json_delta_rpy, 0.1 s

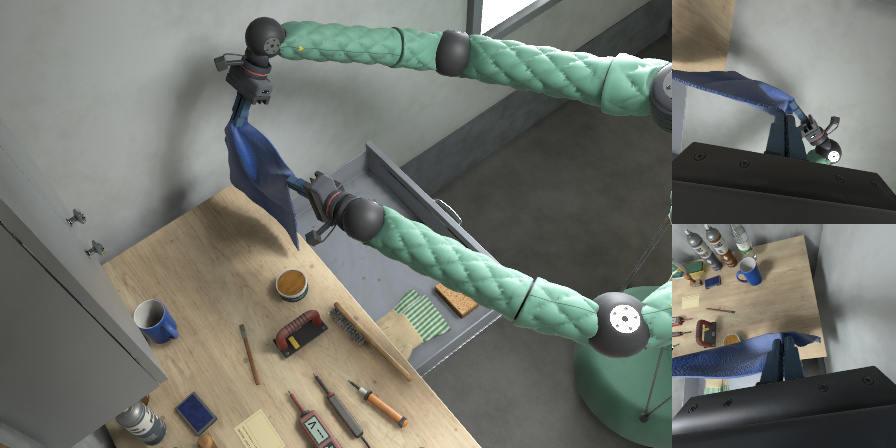R 852 -870 1245, 61 4 -79, 7 -100 0, 4. L 851 -630 1242, 22 -96 -18, 4 -17 98, 2. Camera 1169 211 2376, -24 -51 -83, -81 58 -12

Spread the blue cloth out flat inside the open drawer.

{"right": {"position": {"x": -6.2, "y": 9.7, "z": -1.7}, "grip": 0.02}, "left": {"position": {"x": -6.0, "y": 10.2, "z": -1.7}, "rotation": {"roll": 0.6, "pitch": 0.1, "yaw": -0.3}, "grip": 0.00}}
